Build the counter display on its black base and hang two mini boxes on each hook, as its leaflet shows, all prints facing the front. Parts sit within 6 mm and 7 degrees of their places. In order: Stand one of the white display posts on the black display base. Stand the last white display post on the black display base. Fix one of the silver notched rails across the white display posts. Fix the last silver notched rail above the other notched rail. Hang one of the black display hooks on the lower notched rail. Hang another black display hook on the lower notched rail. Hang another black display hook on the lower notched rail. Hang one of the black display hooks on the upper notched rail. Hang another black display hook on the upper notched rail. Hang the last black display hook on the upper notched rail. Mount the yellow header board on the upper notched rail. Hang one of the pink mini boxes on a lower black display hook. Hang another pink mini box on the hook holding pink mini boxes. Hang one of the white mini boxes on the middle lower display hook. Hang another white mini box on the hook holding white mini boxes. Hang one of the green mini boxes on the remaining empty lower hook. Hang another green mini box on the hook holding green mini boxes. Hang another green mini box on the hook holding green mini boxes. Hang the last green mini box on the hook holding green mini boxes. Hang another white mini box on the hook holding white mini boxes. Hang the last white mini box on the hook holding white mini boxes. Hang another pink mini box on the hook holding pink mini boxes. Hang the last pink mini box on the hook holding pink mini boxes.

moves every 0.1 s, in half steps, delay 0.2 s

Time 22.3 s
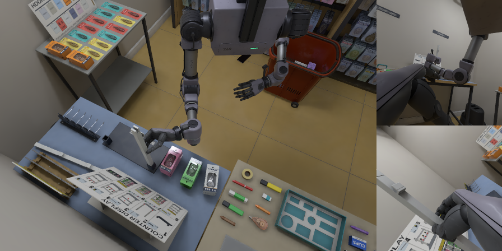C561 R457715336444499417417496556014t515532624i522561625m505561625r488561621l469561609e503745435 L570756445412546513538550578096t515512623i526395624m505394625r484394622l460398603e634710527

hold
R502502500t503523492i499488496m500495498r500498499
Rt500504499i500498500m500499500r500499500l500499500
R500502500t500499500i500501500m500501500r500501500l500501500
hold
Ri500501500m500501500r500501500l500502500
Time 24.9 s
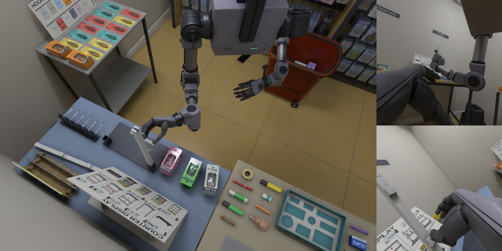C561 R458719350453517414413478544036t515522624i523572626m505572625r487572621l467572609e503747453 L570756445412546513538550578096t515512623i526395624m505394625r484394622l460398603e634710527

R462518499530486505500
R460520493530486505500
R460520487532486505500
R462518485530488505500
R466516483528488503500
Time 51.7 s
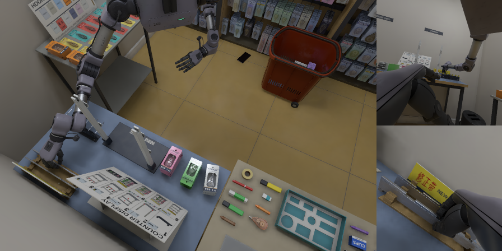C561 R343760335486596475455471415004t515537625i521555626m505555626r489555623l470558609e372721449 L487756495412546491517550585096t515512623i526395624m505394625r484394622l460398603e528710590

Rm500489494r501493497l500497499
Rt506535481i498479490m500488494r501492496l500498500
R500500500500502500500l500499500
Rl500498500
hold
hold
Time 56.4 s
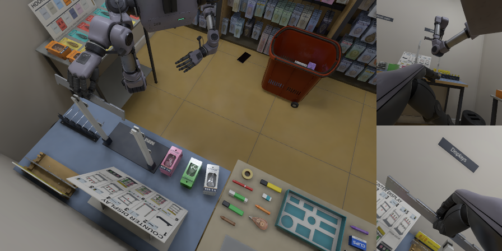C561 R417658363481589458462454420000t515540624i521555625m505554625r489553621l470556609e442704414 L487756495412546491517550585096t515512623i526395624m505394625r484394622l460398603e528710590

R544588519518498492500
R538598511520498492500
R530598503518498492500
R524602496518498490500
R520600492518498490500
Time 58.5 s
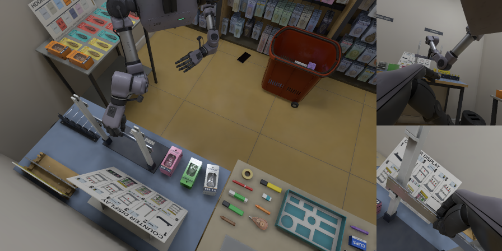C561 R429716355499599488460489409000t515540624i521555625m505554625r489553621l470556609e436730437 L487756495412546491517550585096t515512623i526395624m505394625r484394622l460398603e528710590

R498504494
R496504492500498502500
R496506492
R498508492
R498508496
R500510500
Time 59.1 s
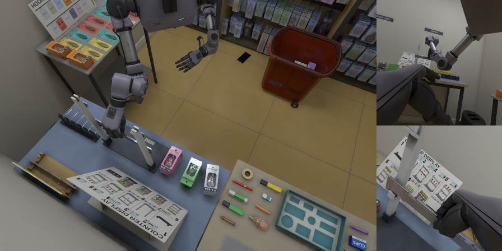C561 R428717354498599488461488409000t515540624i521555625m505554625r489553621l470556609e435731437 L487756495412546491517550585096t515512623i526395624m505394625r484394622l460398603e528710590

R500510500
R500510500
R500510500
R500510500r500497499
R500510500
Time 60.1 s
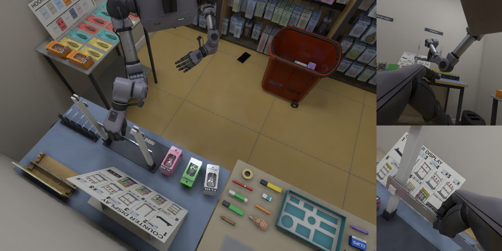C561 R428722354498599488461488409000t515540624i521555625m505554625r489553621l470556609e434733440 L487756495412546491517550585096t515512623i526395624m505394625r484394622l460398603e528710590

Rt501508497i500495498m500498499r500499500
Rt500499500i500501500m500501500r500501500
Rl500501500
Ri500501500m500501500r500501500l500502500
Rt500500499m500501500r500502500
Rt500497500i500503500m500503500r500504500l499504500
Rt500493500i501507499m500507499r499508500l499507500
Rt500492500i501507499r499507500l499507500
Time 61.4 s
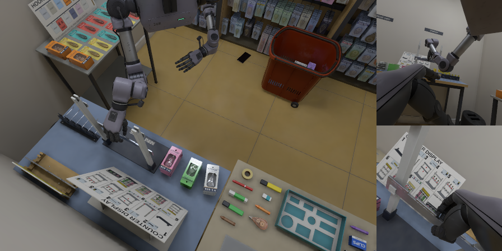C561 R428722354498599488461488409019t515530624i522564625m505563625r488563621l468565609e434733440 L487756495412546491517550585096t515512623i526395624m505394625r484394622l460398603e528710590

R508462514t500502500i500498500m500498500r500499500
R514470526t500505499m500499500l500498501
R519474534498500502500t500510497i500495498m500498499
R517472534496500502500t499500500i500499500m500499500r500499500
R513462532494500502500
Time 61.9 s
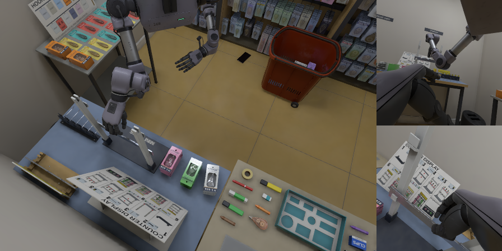C561 R430711358498599488461488409014t515534624i522562625m505562625r488562621l468564609e438729436 L487756495412546491517550585096t515512623i526395624m505394625r484394622l460398603e528710590

R505440530488502504500t500495501
R499422528486502504500
R492406524484502506500
R486398518482502506500
R480398510482502506500
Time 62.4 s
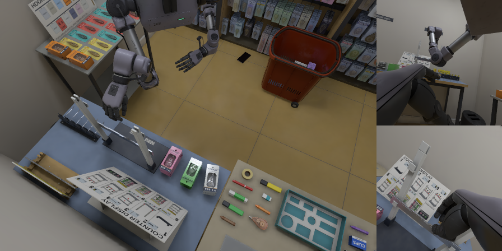C561 R432695366494597478460477411014t515533624i522561626m505561625r488562621l469563610e449725436 L487756495412546491517550585096t515512623i526395624m505394625r484394622l460398603e528710590

R474400504482502508500
R466406493484502508500
R458416481484504508500
R449434469488504508500
R443452459492502506500
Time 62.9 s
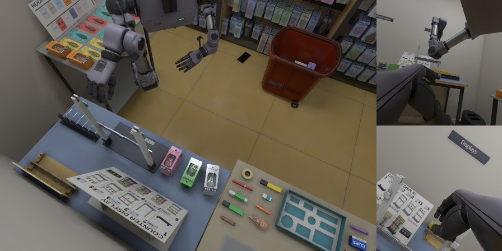C561 R425668366487592462461460417014t515532624i522561626m505561625r488562621l469563610e451711423 L487756495412546491517550585096t515512623i526395624m505394625r484394622l460398603e528710590

R433472451496502504500
R423486445500502502500
R417504446504502500500
R413518444508502498500
R411528446508500498500
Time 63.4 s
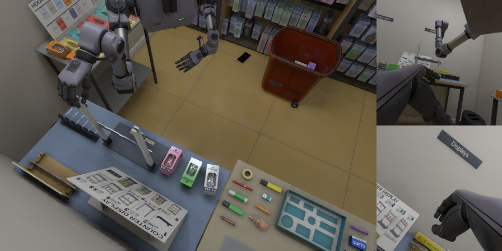C561 R406659354482590459460456420014t515532624i522561626m505561625r488562621l469563610e428704412 L487756495412546491517550585096t515512623i526395624m505394625r484394622l460398603e528709590

R411534448508500496500
R413540454510500494500
R413548458510498494500
R413552460508498494500
R415556464508498494500
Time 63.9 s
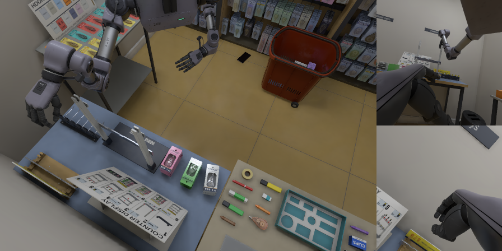C561 R382667340485594469459465416014t515532624i522561626m505561625r488562621l469563610e397701414 L487756495412546491517550585096t515512623i526395624m505394625r484394622l460398603e528709590

R417564466506498494500
R423568469504500496500
R427578471504500496500
R433584473
R446590477498502500500
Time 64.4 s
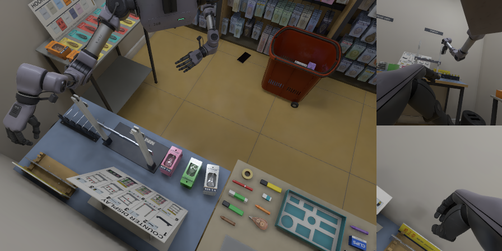C561 R360684331490596475458474413014t515532624i522561626m505561625r488562621l469563610e376699423 L487756495412546491517550585096t515512623i526395624m505394625r484394622l460398603e528710590

R454598481498504502500
R462604485496504504500
R468604489496502504500
R472608493494502506500
R476608494492504506500
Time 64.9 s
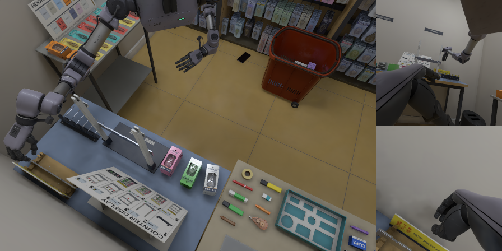C561 R346708325489596475456473414014t515532624i522561626m505561625r488562621l469563610e369703432 L487756495412546491517550585096t515512623i526395624m505394625r484394622l460398603e528710590

R480610498492504506500
R484606502492502506500
R486602504490502506500
R490588506490502506500
R496564504492500504500
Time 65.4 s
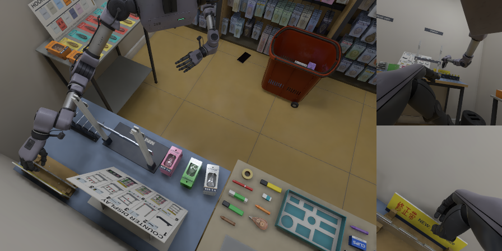C561 R340737324483594469456465417014t515532624i522561626m505561625r488562621l469563610e371713439 L487756495412546491517550585096t515512623i526395624m505394625r484394622l460398603e528710590

R498538502496500504500
R498520500498500502500
R500510500
hold
hold
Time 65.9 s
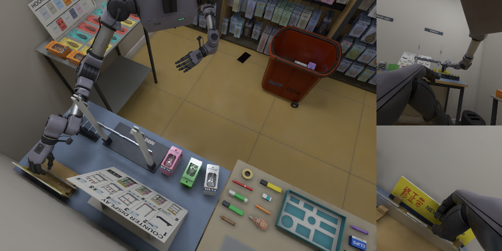C561 R339749325480591465457460419014t515532624i522561626m505561625r488562621l469563610e374718442 L487756495412546491517550585096t515512623i526395624m505394625r484394622l460398603e528710590

R498500500
hold
R500500500
hold
R500504500
R500516502498500500500
R500530502
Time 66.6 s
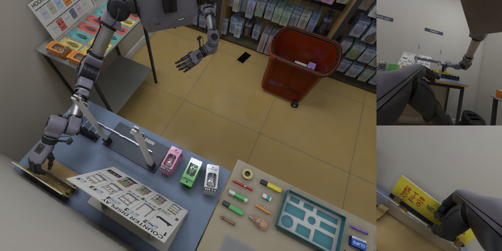C561 R338750325480591465457460419014t515532624i522561626m505561625r488562621l469563610e374719442 L487756495412546491517550585096t515512623i526395624m505394625r484394622l460398603e528710590

R502538502
R502536500
R500530498
R500522500
hold
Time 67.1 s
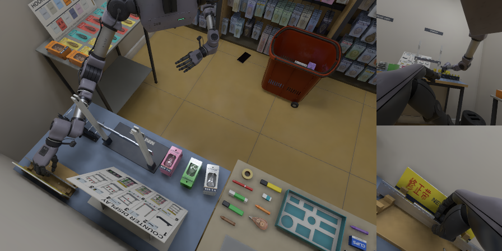C561 R339758325480591464457459420014t515532624i522561626m505561625r488562621l469563610e377720442 L487756495412546491517550585096t515512623i526395624m505394625r484394622l460398603e528710590

R500504500
Ri500499500l500498499
Rt500503500i500496500m500496500r500497500l501494499
R500498500t500504500i499494500m500495500r500496500l500498500
Rt500504500i499494500m500495500r500496500l500501500
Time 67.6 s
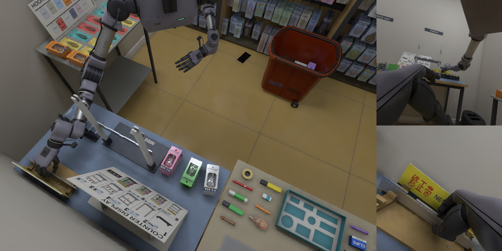C561 R339760325480591464457459420014t515532624i522561626m505561625r488562621l469562609e379721441 L487756495412546491517550585096t515512623i526395624m505394625r484394622l460398603e528710590

Rt500504500i499494500m500495500r500496500
Rt500504500i500497500m500495500r500496500
Rt499500500i500497499m500499500r500495500
Rt502515494i499490495m500496497r500498499
Rt504529486i499483492m500493495r500496498l500499500
Rt505536480i498479490m500490494r500494497l500498500
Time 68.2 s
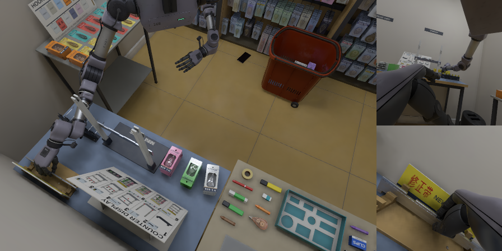C561 R338760325480591464457459420004t515536625i521555626m505555626r488556622l469562609e378721441 L487756495412546491517550585096t515512623i526395624m505394625r484394622l460398603e528710590

Rr500495498
Rt505533482i498478490m500489495r500494498l500498500
Ri498478489
Rl500498500
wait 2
R498498500502500500500t506533482l500497499
R498496500506498498500
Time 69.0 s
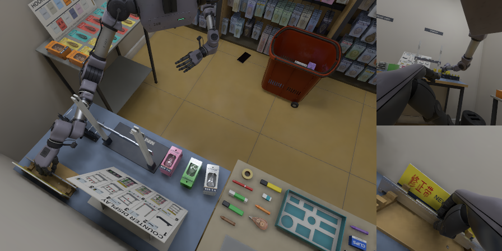C561 R339760325480591464457459420000t515540623i521554626m505555625r488556622l469560609e378721441 L487756495412546491517550585096t515512623i526395624m505394625r484394622l460398603e528710590

R498494500510496496500
R498494498512496494500r500494497l499499500
R498492498512496494500
R498492498510494494500
R500488498508496496500
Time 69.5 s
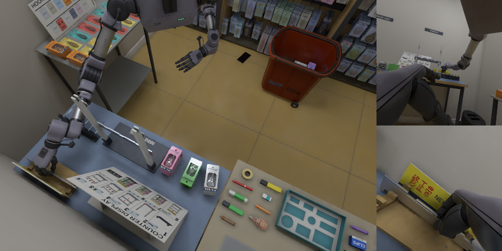C561 R338760325484594470458466416000t515539623i521554626m505554625r489555621l470558609e378719439 L487756495412546491517550585096t515512623i526395624m505394625r484394622l460398603e528710590

R500480500506498498500m500491495r500497499l500499500
R500470500
R500462500
R500470500
hold
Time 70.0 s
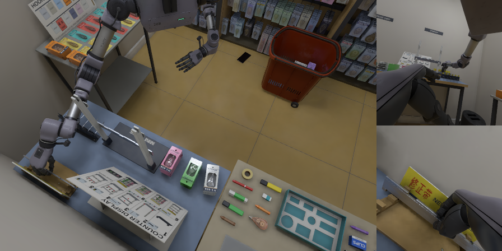C561 R338755325488596475460473413000t515539623i521554626m505554625r489554621l470558609e376716437 L487756495412546491517550585096t515512623i526395624m505394625r484394622l460398603e528710590

hold
R500496500
R502482506504498502500
R506464516510496504500
R508448526516494508500
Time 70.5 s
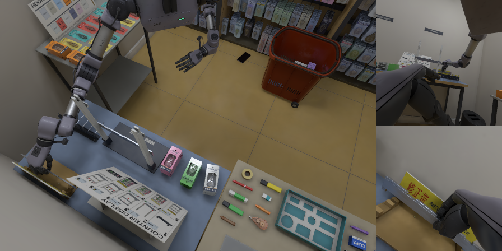C561 R338752325488596475460473413000t515539623i521554626m505554625r489554621l470557609e375715437 L487756495412546491517550585096t515512623i526395624m505394625r484394622l460398603e528710590

R513436534520492510500
R515430540522492510500
R517424544524492510500
R515432542522492510500
R515440538518492510500
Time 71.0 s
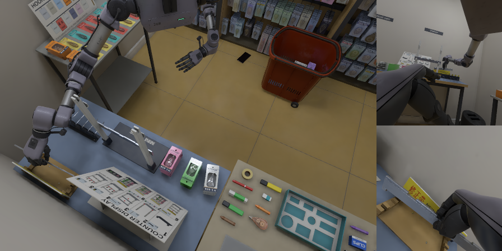C561 R341737333482598489466483407000t515539623i521554626m505554625r489554621l470557609e367711441 L487756495412546491517550585096t515512623i526395624m505394625r484394622l460398603e528710590

R511456530514494506500
R506470520510496504500
R504484510506498502500
hold
hold
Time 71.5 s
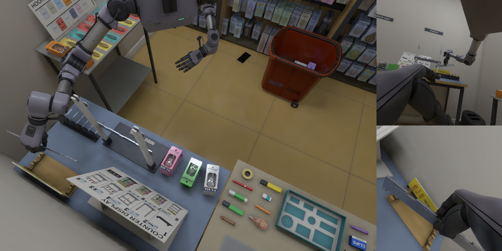C561 R344724343475597502473495404000t515539623i521554626m505554625r489554621l470557609e361705443 L487756495412546491517550585096t515512623i526395624m505394625r484394622l460398603e528710590

hold
R498494500 L500496500
R500482500e500484498 L500484500e500484500
R500466500e502468498 L500468500e498468500
R500454498e502458498 L500456500e500456500
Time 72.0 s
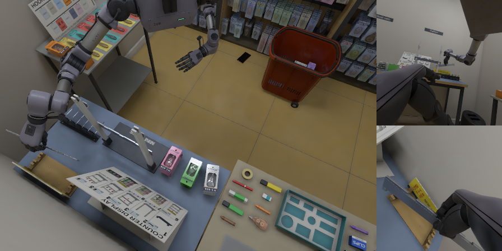C561 R344722343475597503473496404000t515539623i521554626m505554625r489554621l470557609e361705443 L487755495412546491517550585096t515512623i526395624m505394625r484394622l460398603e529709590

R500446500e500454496 L500448498e502452502
R500454500e500456498 L500454498e500456502
R498456500e500458498 L500456500e500458500
R500460500e500460500 L500458500e500460500
R500460500e500460500 L500462500e498460500
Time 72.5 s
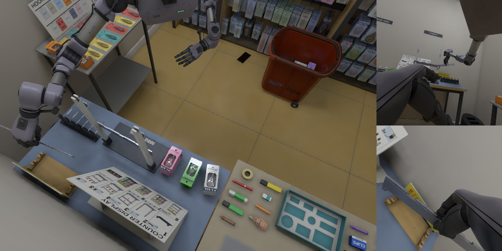C561 R345710343475597503473496404000t515539623i521554626m505554625r489554621l470557609e361694442 L487743495412546491517550585096t515512623i526395624m505394625r484394622l460398603e529698591

R500464500e502460500 L500466500e496462498
R500472500e502466502 L500474500e494468496
L500486500
hold
hold
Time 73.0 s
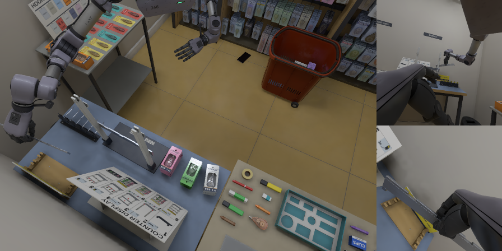C561 R345701343475597503473496404000t515539623i521554626m505554625r489554621l470557609e361683442 L487733495412546491517550585096t515512623i526395624m505394625r484394622l460398603e529688590

hold
hold
hold
B499507495
B497520486
B495534476
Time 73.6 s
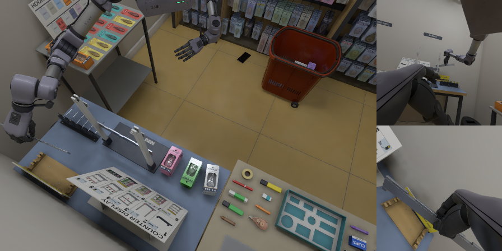C561 R345701343475597503473496404000t515539623i521554626m505554625r489554621l470557609e361683443 L487733495412546491517550585096t515512623i526395624m505394625r484394622l460398603e529687590

B494546467
B493555461
R502500500 B493558459
B493559458
B493557459
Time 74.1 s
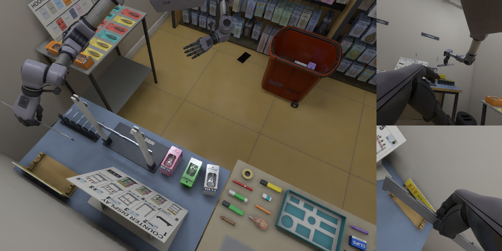C561 R347701364476597505464496407000t515539623i521554626m505554625r489554621l470557609e373683462 L503733502411546499525550583096t515512623i526395624m505394625r484394622l460398603e554687592

B493551464
B494541471
B496530478
L496500498 B498515488
hold
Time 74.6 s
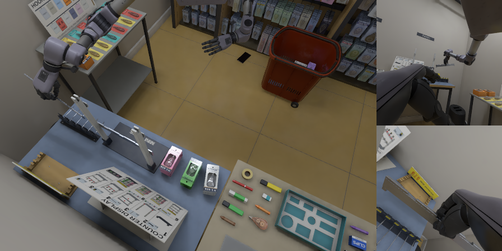C561 R354701395476597508451496413000t515539623i521554626m505554625r489554621l470557609e394683487 L529733509412546512537550578096t515512623i526395624m505394625r484394622l460398603e592687590

hold
hold
hold
hold
hold
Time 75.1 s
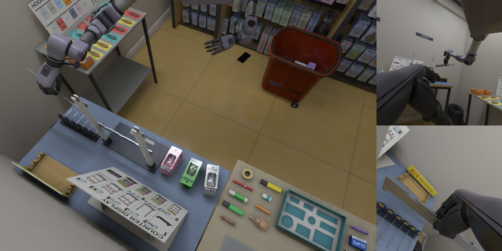C561 R355701399476597509449496414000t515539623i521554626m505554625r489554621l470557609e397683490 L532733509412546514538550578096t515512623i526395624m505394625r484394622l460398603e597687589

Rt506533482r500496498l500499500
hold
hold
R518492498
R540484493502498498500
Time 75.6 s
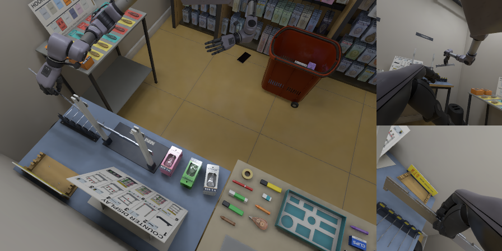C561 R355701399477597509449496414000t516539623i521554626m505554625r489554620l470557609e397683490 L532733509412546514538550578096t515512623i526395624m505394625r484394622l460398603e597687589

R564478487502496498500
R580472482500494498500
R590468480498494496500
R592466480496496494500
R596464476494496494500
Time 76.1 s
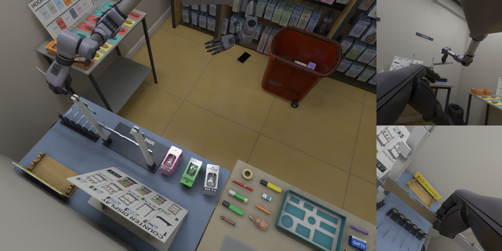C561 R370696396477597508452496412000t516539623i521554626m505554625r489554620l470556609e401687486 L532733509412546514539550578096t515512623i526395624m505394625r484394622l460398603e597687590

R594464474494496494500
R594464474494496494500
R594464474492496494500
R591464470490496492500
R589462466490496492500
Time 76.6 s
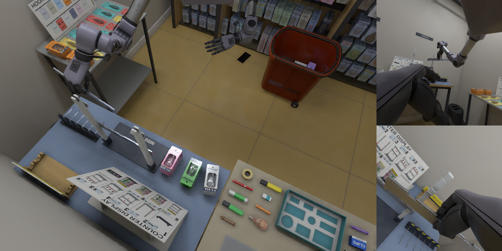C561 R396686389482598501455493411000t516539623i521554626m505554625r489553620l470556609e418694472 L532733509412546514538550578096t515512623i526395624m505394625r484394622l460398603e597687590

R589462462490496492500
R587462456490498494500
R581466452490498494500t505533482m500492496r500498499l500499500
R577468449490498494500
R563474447490498494500
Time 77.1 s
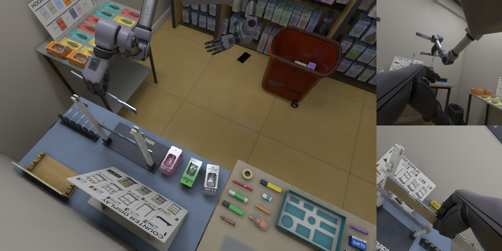C561 R420676379489599491457487411000t516539623i521554626m505554625r489553620l470556609e442695456 L532733509412546514538550578096t515512623i526395624m505394625r484394622l460398603e597687590

R547482449490498496500
R525494454492500498500
R509502456494502500500
R493510460
R483514462498500500500
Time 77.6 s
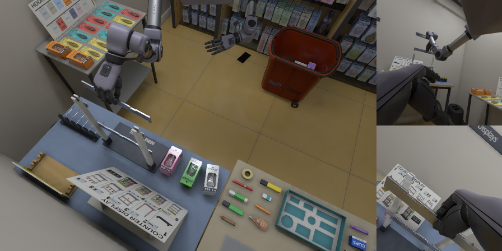C561 R433672365492598483457481412000t516539623i521554626m505554625r489554620l470556609e458689447 L532733509412546514538550578096t515512623i526395624m505394625r484394622l460398603e597687590

R479512468
R483510472
R490506482
R494504492
hold
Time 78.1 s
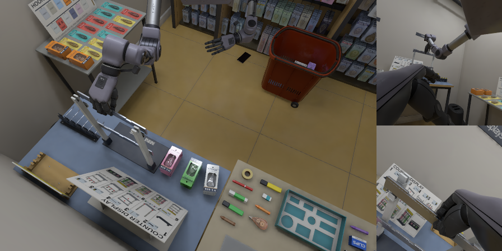C561 R430675356493598482457481412000t516539623i521554626m505554625r489554620l470556609e457686445 L532733509412546514538550578096t515512623i526395624m505394625r484394622l460398603e597687590

hold
R500498498
hold
R500498500
hold
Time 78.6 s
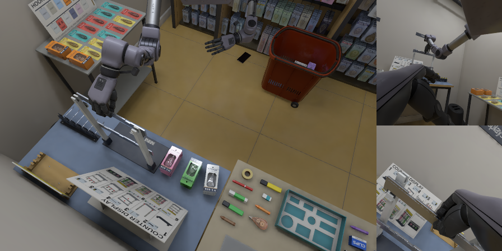C561 R429676355492598482457480412000t516539623i521554626m505554625r489554620l470556609e456686445 L532733509412546514538550578096t515512623i526395624m505394625r484394622l460398603e597687590

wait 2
R498500498
R496504494500498498500
R496506492
R496506492502498498500
R498506494
R498508496500498500500
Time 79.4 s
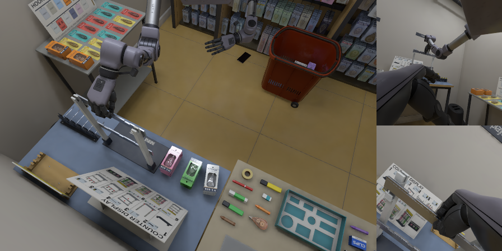C561 R428676354493598482457481412000t516539623i521554626m505554625r489554620l470556609e455685445 L532733509412546514538550578096t515512623i526395624m505394625r484394622l460398603e597687589

R500510500
R500512500
R500510500t504533482i498478489r500498499l500499500
R500510500
R500510500
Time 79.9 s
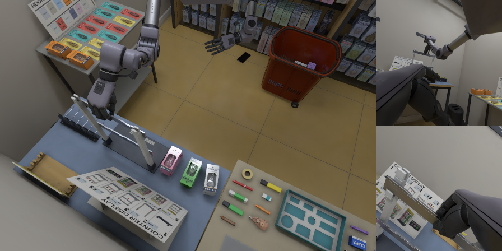C561 R428679354494598483458482411000t516539623i521554626m505554625r489554620l470556609e455686446 L532733509412546514538550578096t515512623i526395624m505394625r484394622l460398603e597687590

R500510500
R500510500
hold
hold
Rt503524489i499484493m500495498r500499500l500499500
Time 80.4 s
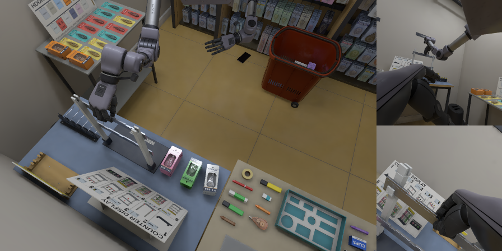C561 R428682354494598483458482411000t515539623i521554626m505554625r489554620l470555609e455688447 L532733509412546514538550578096t515512623i526395624m505394625r484394622l460398603e597687589

Rt501507497i500495498m500498499
Rt500499500i500501500m500501500r500501500l500501500
R500502500
Ri500501500m500501500r500502500l500502500
Rt500500499i500501500m500501500l500502500
Rt500498500i500503500m500504500r500504500l499504500
Rt500493500i501508499m500507500r499507500l499507500
